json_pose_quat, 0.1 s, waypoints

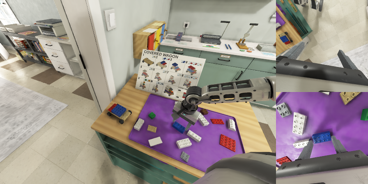R 310 -368 52, 0 0 -100, 93 37 0, 61. L 359 291 422, 0 0 -100, 0 100 0, 110. Base. Head -24 42. Camera 116 -34 561, 68 -30 -67, -41 -91 0
{"right": {"position": [0.310, -0.368, 0.052], "rotation": [0.001, 0.561, 0.828, -0.002], "gripper": 0.061}, "left": {"position": [0.359, 0.291, 0.422], "rotation": [0.000, -0.001, 1.000, 0.000], "gripper": 0.110}, "base": [0.000, 0.000, 0.000], "head": [-0.417, 0.735]}

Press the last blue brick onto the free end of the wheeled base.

{"right": {"position": [0.310, -0.367, 0.052], "rotation": [0.001, 0.562, 0.827, -0.002]}, "left": {"position": [0.359, 0.291, 0.423]}, "base": [0.001, 0.000, 0.000], "head": [-0.411, 0.730]}
